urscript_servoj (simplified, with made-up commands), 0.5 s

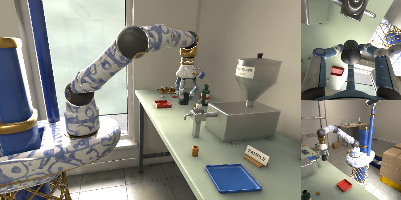R joints 65 54 91 92 -53 89 -131, 507 -108 165, -1 1 -100, -93 38 1, 41, tips 0 -28 146, 25 14 146, -25 14 146. Torso joints 489. Base. Camera 16 -754 396, 42 86 -30, 90 -43 2
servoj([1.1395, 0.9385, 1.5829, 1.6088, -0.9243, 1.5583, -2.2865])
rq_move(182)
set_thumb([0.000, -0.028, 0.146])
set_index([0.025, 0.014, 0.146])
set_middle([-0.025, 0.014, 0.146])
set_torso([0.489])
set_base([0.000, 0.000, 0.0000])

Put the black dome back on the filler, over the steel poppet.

servoj([1.1596, 0.8887, 1.5567, 1.2980, -0.9011, 1.7347, -2.4207])
rq_move(208)
set_thumb([0.000, -0.015, 0.142])
set_index([0.009, 0.005, 0.139])
set_middle([-0.010, 0.005, 0.140])
